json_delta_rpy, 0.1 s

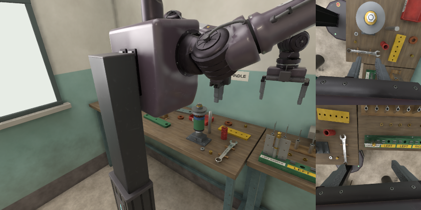R 442 -281 314, -1 1 -100, 25 -97 -1, 110. L 382 -55 275, 0 1 -100, 98 17 0, 33. Base. Camera -282 -473 561, 54 75 -37, 79 -61 -8

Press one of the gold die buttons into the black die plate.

{"right": {"position": {"x": -0.9, "y": 0.6, "z": 0.6}}, "left": {"position": {"x": -0.8, "y": 0.7, "z": 0.4}}, "base": {"forward": 4.7, "left": -7.6, "turn_left": -0.8}}
